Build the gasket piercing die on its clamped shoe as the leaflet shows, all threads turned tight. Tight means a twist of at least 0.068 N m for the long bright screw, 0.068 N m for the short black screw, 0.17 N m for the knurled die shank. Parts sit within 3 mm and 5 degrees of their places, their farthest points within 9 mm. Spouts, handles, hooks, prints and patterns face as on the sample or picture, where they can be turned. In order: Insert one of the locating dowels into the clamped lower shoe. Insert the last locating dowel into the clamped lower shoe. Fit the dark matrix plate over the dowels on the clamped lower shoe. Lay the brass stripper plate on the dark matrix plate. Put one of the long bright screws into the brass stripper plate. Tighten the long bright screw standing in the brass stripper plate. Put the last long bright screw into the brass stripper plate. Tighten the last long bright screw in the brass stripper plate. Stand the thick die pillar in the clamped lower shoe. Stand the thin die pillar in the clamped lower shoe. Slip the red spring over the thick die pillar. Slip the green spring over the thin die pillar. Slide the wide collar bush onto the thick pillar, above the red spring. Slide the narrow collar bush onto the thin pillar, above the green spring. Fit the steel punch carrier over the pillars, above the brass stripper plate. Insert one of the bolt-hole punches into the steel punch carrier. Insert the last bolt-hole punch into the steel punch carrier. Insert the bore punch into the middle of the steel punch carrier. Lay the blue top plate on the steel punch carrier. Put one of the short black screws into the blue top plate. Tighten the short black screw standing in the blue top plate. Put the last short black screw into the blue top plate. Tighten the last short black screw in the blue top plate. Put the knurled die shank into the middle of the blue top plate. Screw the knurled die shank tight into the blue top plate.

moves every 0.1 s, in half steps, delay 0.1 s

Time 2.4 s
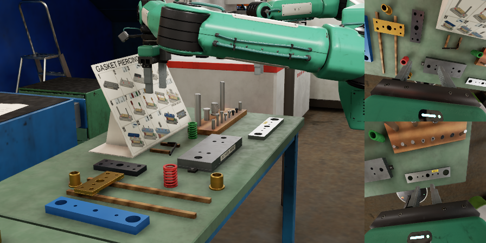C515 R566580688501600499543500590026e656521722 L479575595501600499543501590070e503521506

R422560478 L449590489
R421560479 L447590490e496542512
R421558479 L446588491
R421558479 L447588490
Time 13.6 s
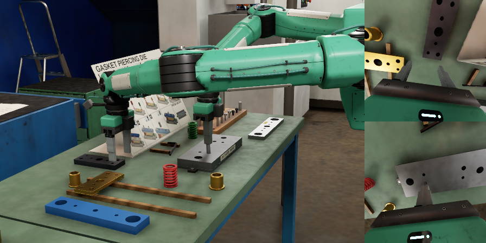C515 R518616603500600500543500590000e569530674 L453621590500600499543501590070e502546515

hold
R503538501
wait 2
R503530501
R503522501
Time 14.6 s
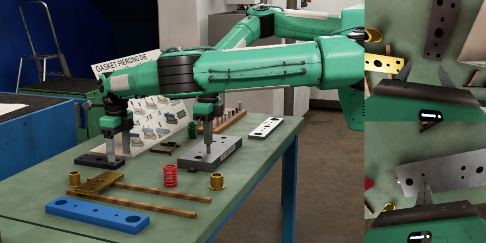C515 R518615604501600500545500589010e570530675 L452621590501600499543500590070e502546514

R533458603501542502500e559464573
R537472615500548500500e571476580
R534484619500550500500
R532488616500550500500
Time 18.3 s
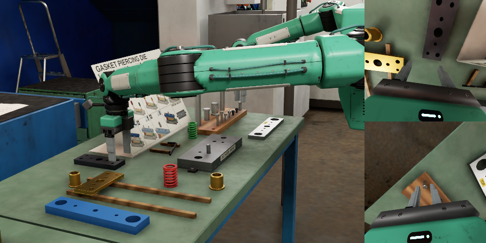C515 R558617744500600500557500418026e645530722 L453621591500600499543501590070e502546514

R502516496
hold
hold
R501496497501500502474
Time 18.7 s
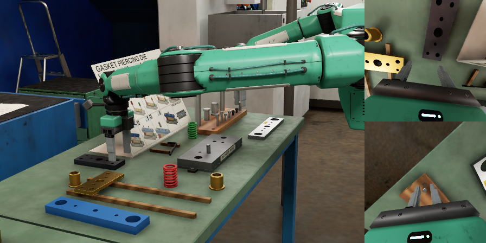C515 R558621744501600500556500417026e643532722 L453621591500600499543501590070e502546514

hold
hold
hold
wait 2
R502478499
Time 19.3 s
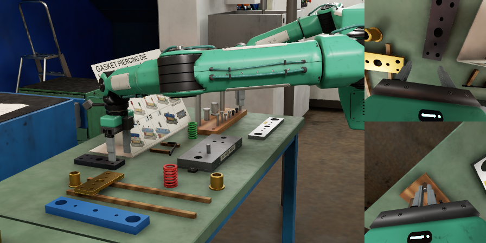C515 R558621744500600500556500417010e644532723 L453621591500600499543501590070e502546514

R501456494
R494436470
R486428444
R478438421e487470495
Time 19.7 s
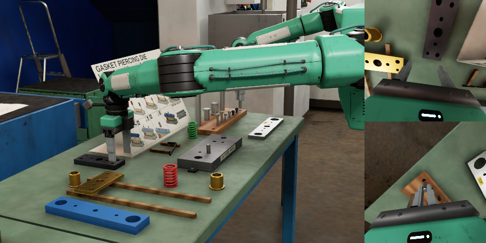C515 R557613741500600500556500417010e646529722 L453621591500600499543501590070e502546514

R474458404e471472493
R471474396e464482493
R470484395e458486492
R472490394e452486489
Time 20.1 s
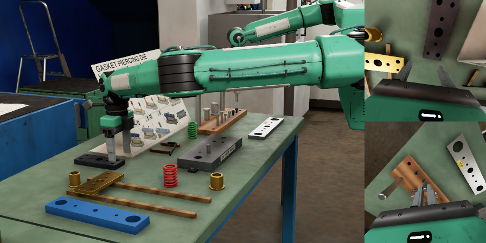C515 R551603722500600501556500417010e643524721 L452621591500600499543501590070e502546514

R472494394e448486487
R471498392e442492486
R471502392e434490481
R473506395
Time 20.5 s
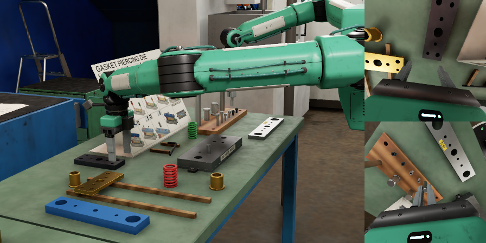C515 R544602698500600500556500417010e632520719 L453621591500600499543501590070e502546514

R471506396
R471508396
R472510394e424496467
R473514395e420496460
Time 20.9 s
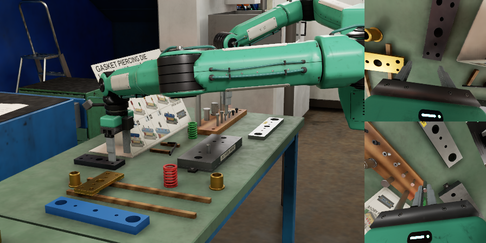C515 R537604675500600500556500417010e618519714 L452621591500600499543501590070e502546514

R471514396e419500455
R471516396e419508451
R471518399e421512447
R472518405e428512447
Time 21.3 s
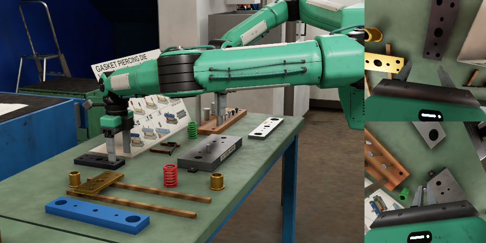C515 R530608652500600500556500417010e600518704 L452621591500600499543501590070e502546514

R477516416e438512450
R485514438
R491508462
R499502484
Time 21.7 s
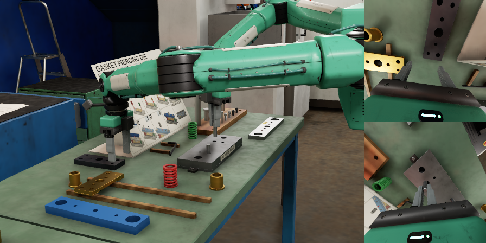C515 R525611635500600500557500418010e587520694 L452621591500600499543500590070e502546514

hold
R503498501
hold
hold
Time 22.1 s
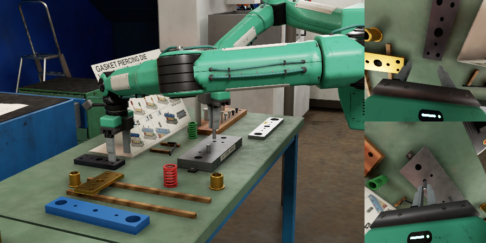C515 R524612632500600500556500417010e585520693 L452621591500600499543501590070e502546514

hold
R503498501
R504498502
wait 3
R501502502
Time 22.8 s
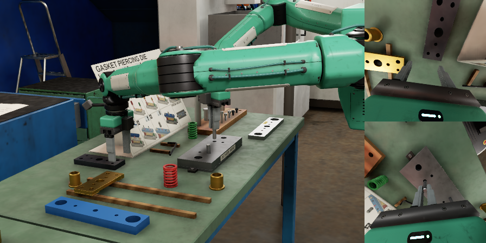C515 R524612632500600500557500418010e586520693 L452621591500600499543501590070e502546514

R501506502
R503508501
R503508501
R503508501
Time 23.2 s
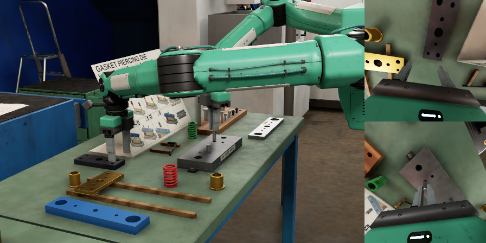C515 R524614632500600500557500417010e585521693 L452621591500600499543501590070e502546514

R503508501
R502508499
R502512499
R503516501
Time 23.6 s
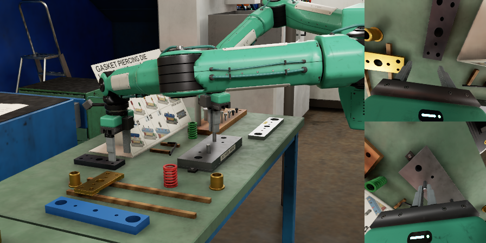C515 R524615632500600500556500417010e585522693 L453621590500600499543501590070e502546514

R503518501
R503522501
R503526501
R500498500
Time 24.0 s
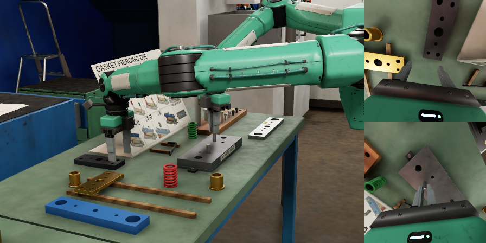C515 R524616632500600500556500417010e585523693 L453621590500600499543501590070e502546514

R503498501
hold
hold
hold
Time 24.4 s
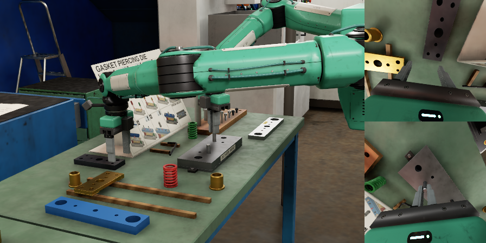C515 R524616632500600500557500418010e585523693 L452621591500600499543500590070e502546514

hold
R503498501500500500510
hold
R503496501
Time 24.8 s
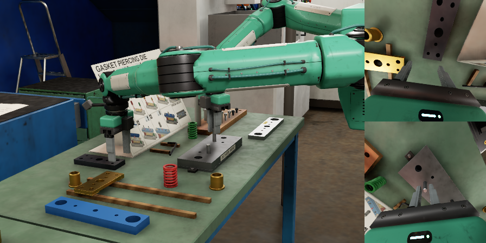C515 R524616632500600500557500418020e585523693 L452621591500600499543501590070e502546514

R503486501
R503474501
R503474501
R503480498
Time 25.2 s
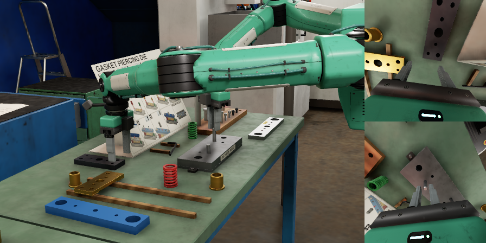C515 R524612632500600500557500417020e586521693 L452621591500600499543501590070e502546514

hold
R503496501
R501498502500500500480
hold
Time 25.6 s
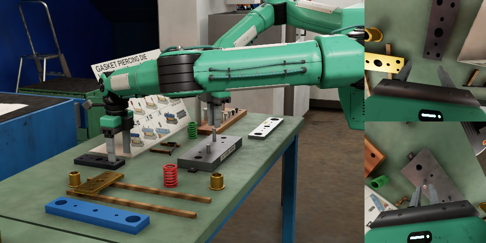C515 R524611632500600500557500418020e586520693 L452621591500600499543501590070e502546514

hold
hold
R504500499
R503506501
R503514501
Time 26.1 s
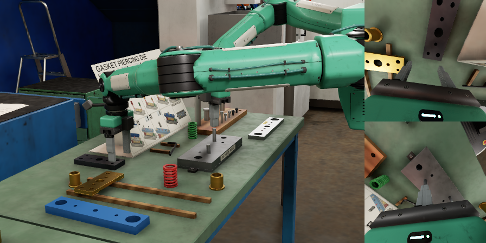C515 R524611632500600500557500418000e586520694 L452621591500600499543501590070e502546514

R502518499
R502520499
R502530499
R503538501
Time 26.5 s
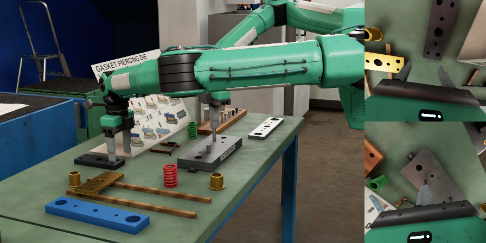C515 R524612632499600500556500417000e586521693 L453620590500600499543501590070e502546514

R503542501
R504546502
R505548504
R504550502
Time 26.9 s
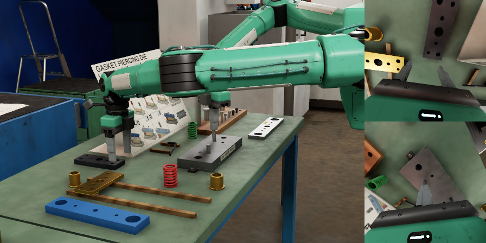C515 R524614632499600500557501418000e585522693 L453621590500600499543500590070e502546515

R503548501
R504546499
hold
hold
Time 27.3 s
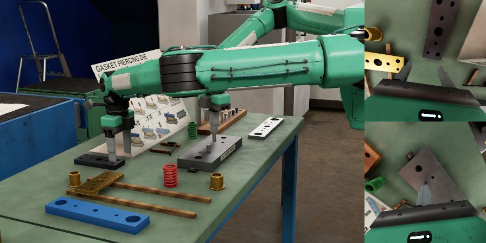C515 R524616632500600500556500417000e585524693 L453621590500600499543501590070e502546515

R503524501
R503508501
R504490499e502488499
R503474498e501484497
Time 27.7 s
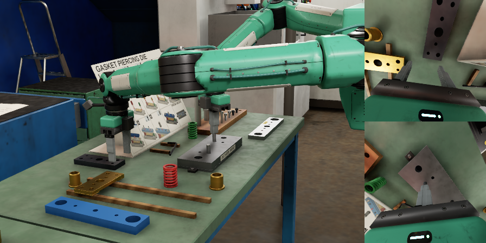C515 R524616632500600500557500418000e585524693 L453621590500600499543501590070e502546515

R503468498e503488501
R504476499e503492501
hold
hold
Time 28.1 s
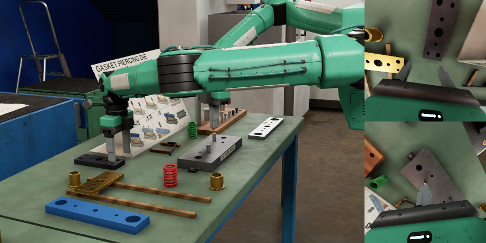C515 R524611632500600500557500418000e586520693 L452621590500600499543501590070e502546514

R500498500
hold
B501500500
B507500500
